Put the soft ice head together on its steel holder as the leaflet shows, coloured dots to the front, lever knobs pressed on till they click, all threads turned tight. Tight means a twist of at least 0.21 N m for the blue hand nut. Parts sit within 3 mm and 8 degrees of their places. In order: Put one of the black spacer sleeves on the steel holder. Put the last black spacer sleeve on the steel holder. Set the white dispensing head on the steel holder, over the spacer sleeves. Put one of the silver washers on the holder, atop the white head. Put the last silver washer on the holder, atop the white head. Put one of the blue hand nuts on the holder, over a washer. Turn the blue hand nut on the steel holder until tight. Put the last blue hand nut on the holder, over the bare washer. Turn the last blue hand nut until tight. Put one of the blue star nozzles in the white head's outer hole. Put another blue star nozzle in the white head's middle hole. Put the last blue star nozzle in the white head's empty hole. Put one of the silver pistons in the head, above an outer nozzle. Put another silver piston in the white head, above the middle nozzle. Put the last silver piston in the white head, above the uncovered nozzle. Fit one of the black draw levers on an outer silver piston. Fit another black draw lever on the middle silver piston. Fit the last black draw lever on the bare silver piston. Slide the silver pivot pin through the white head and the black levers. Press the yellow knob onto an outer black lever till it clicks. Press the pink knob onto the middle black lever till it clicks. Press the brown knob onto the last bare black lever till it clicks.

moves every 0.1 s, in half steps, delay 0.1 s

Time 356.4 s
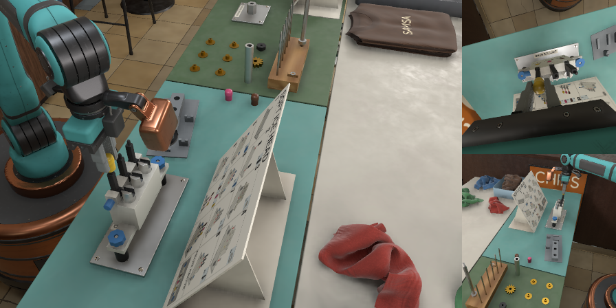C545 R442643386501600501527498596022

hold
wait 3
R498492504
R498488504
hold
hold
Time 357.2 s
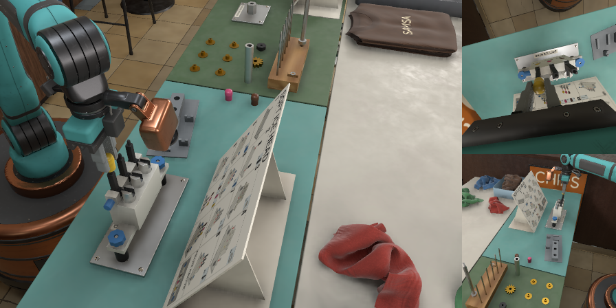C545 R443642386501600502527498596022

hold
R499496502
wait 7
R498498504497500501500
R498500504
R499502502495500502500
R499504502
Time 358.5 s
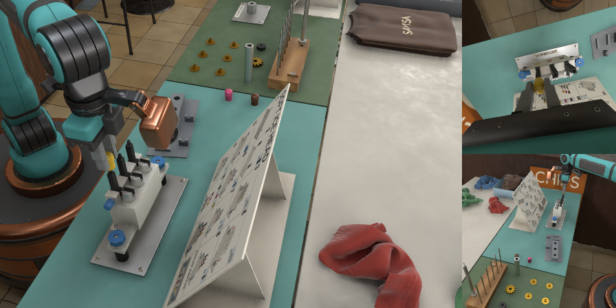C545 R443641386501600501527499596022

R499504502
R499504502
R499504502
R499506502
R498506504
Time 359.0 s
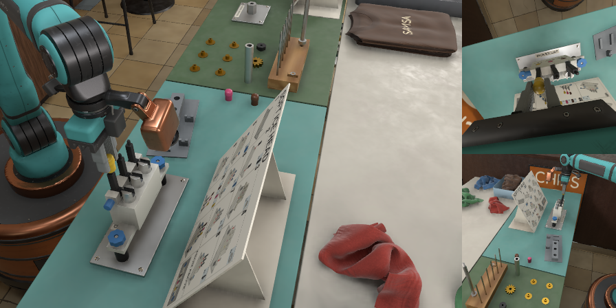C545 R443643386500600499527501596022

hold
R498500504
hold
hold
R499502502
R499508502
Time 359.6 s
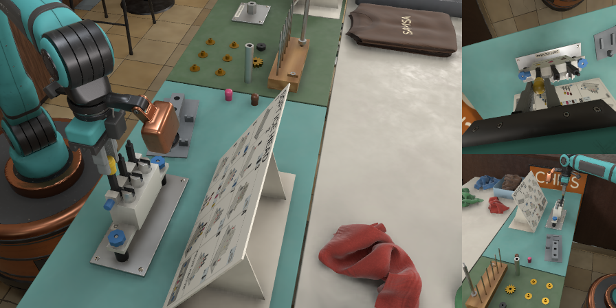C545 R443644386500600499527501596022

R499510502
R498510504
R498512504
R499514502
hold
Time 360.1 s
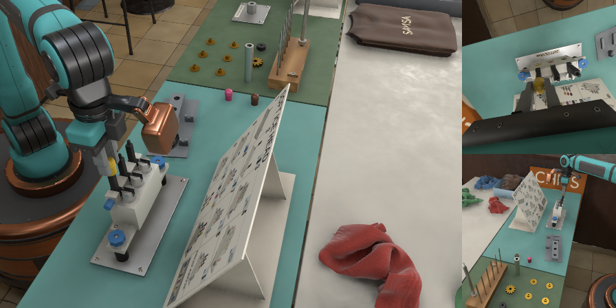C545 R443645386500600499527501596022

R499512502
R499506502
R499500502
R499494502
R498488504
hold
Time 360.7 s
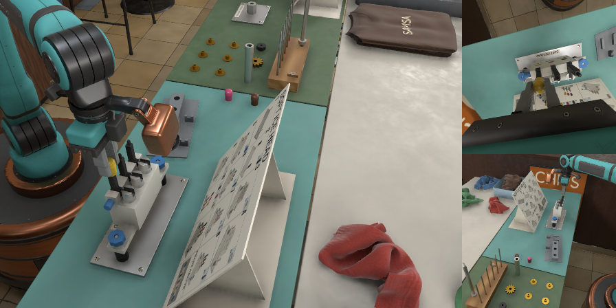C545 R443645386500600499527501596022

R498488504
hold
hold
R498494504
R498498504500500500510
R498498504500500500507
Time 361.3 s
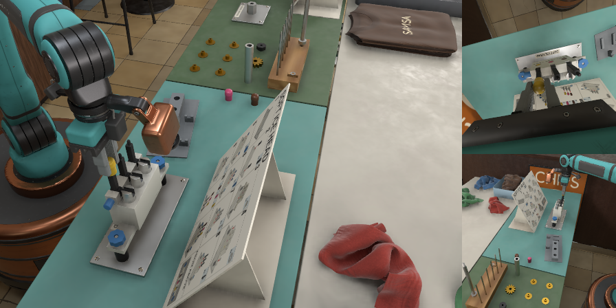C545 R443645386500600499527501596022

hold
R499500502
hold
hold
hold
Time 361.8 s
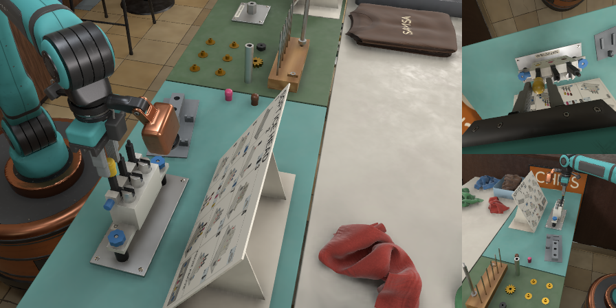C545 R443645386500600499527501596029

R498476504
R499454506
R508438523
R520440545
R534464578
R546490602500500500509
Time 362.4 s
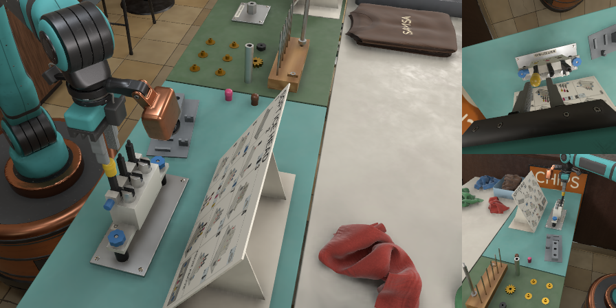C545 R444637389500600499527501596029

R552516618
R554532623
R554542623501500498500
R554548623
R554548623
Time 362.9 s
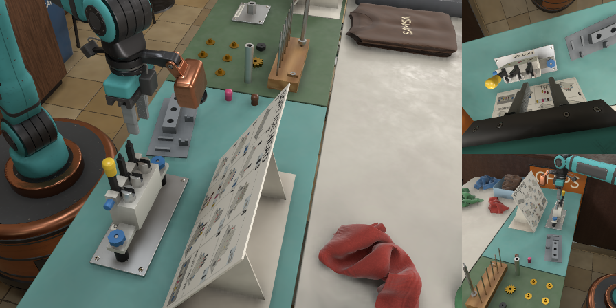C545 R455640412499600499527501596038

R554550623
R554552623
R554552623
R555552621
R555550621503500499500
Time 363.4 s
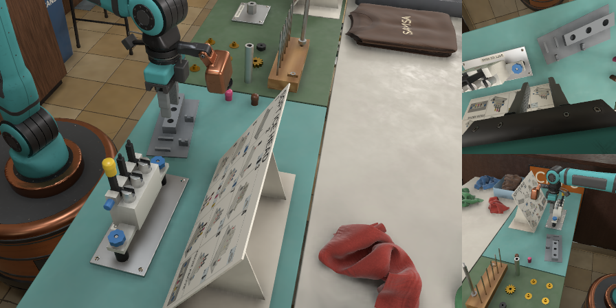C545 R467651437500600499527501596038

R555550621
R553552620
R553552620
R553552620
R555550621
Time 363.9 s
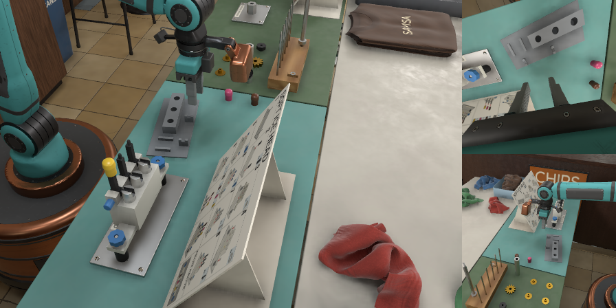C545 R479662462500600499527501596038

R555550621
R555552621
R554552619
R549550610
R544546597
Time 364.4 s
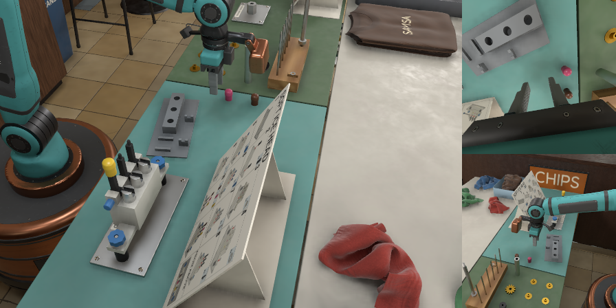C545 R491673487500600499527501596038

R532536572
R521524548
R510514524
hold
hold
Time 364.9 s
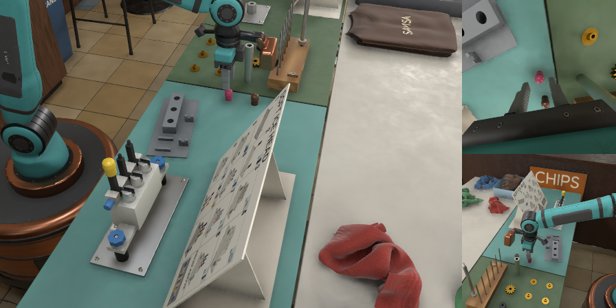C545 R498681502500600500527500596038

hold
hold
hold
R499496497
R498496495
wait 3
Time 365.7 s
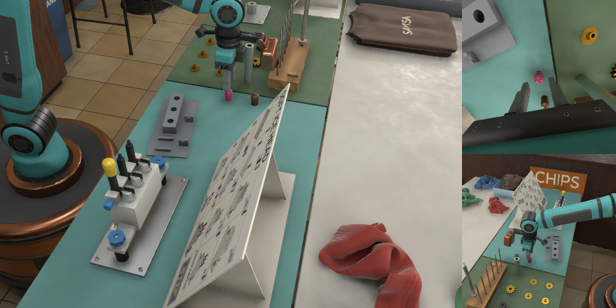C545 R498681502500600500527500596038

hold
R497512497
R498528495
R498542495
R497544497
R496538498
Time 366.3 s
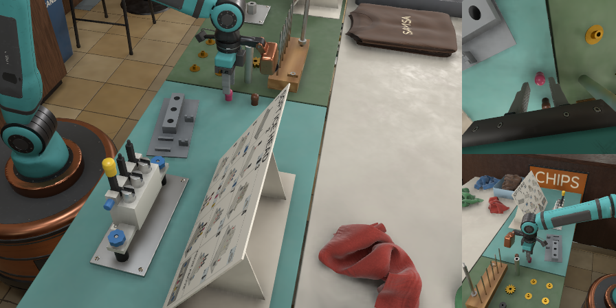C545 R498685501500600500527500596038

R498526499
R498514499
hold
hold
hold
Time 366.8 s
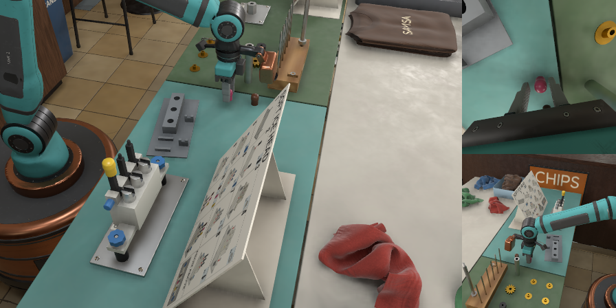C545 R498691501500600500527500596038

R498498499500500500462
hold
hold
hold
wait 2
R498478499
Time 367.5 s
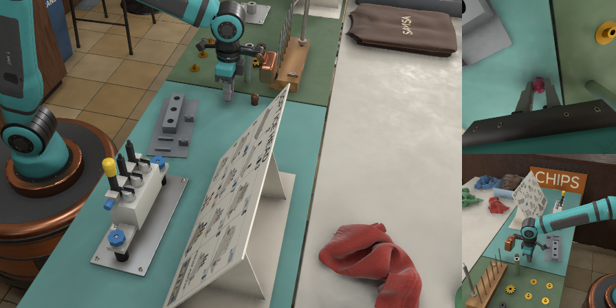C545 R498691501500600500527500596022

R497454497
R491424485
R483408469
R469412441
R456426414
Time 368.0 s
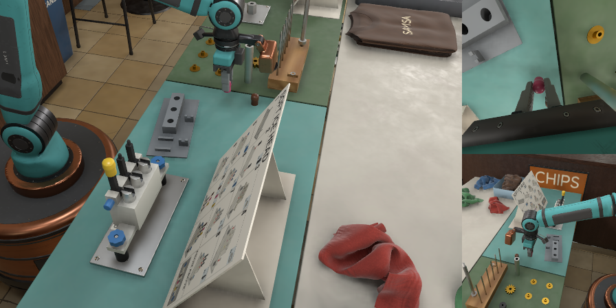C545 R497679498500600500527500596022

R449438396
R446444388
R442446386
R442446386
R442444386
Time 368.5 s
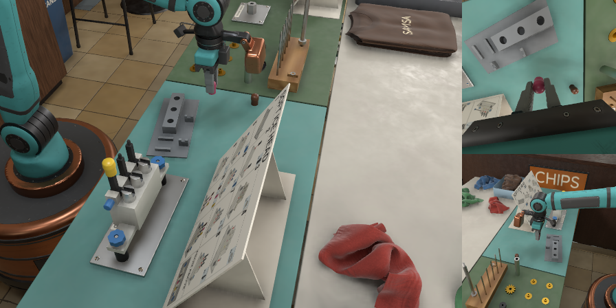C545 R486667476500600501527499596022

R442446386
R443446384
R443446384
R442446386
R444446387
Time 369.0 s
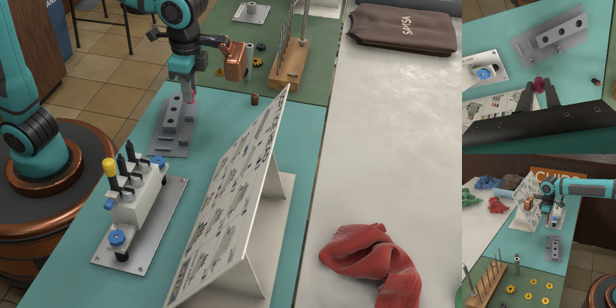C545 R474656452501600501527499596022

R442446386
R445446385
R443448384
R445448385497500501500
R442448386
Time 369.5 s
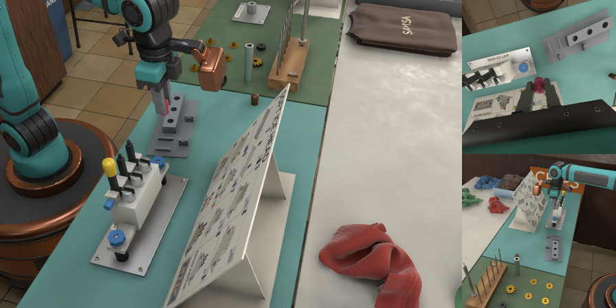C545 R462645428501600501527499596022

R442450386
R441458384
R443470384
R452492399
R460512420
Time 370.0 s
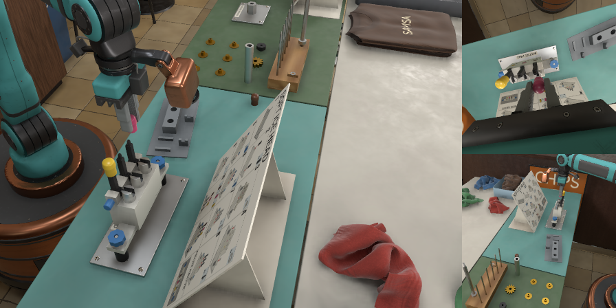C545 R450636404501600500527500596022

R475526452
R485528474
R494518493
hold
hold
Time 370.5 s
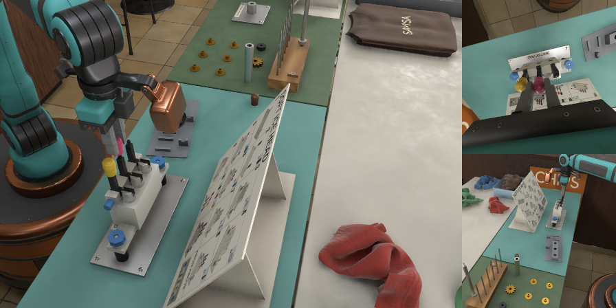C545 R445641395500600500527500596022

R499498502
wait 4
R499496506
hold
hold
hold
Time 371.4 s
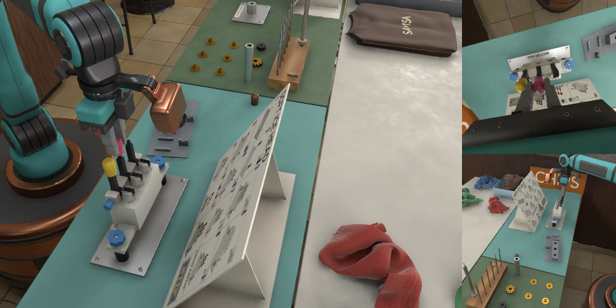C545 R445641395500600500527500596022

hold
R498500504
R498502504
R501504503
R501504503
R499506502
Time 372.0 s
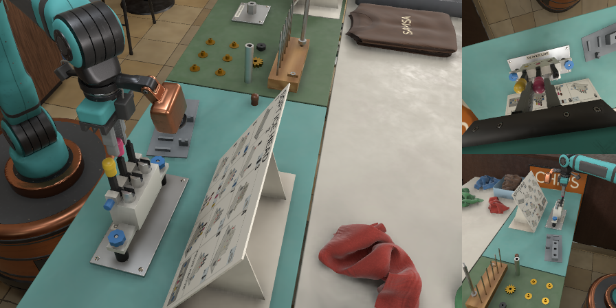C545 R445642395500600500527500596022

R498506504
R498504504
R498504504
R499504502
R499504502
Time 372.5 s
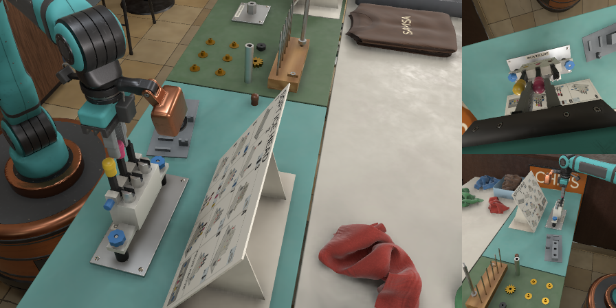C545 R446643395500600500527500596022

hold
hold
hold
R498502504
R498508504
R498510504
